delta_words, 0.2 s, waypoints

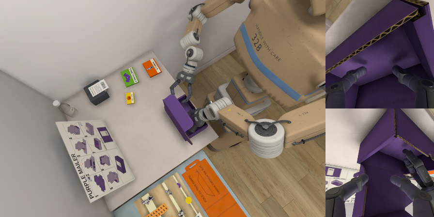R 20 856 356, -33 60 -73, 91 1 -41, 40, tips 0 -29 147, 0 28 147. L 68 939 252, -45 89 2, -4 0 -100, 47, tips 0 31 146, 0 -32 147. Base. Camera 971, -7 94 34, 100 7 0

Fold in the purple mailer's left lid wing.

R right 16 down 18 near 9 tipaway 8 tipright 4 close 1t500501500i500500500 L right 9 up 38 near 21 cw 2 tipleft 6 close 43t500482495i500529491 B500500500
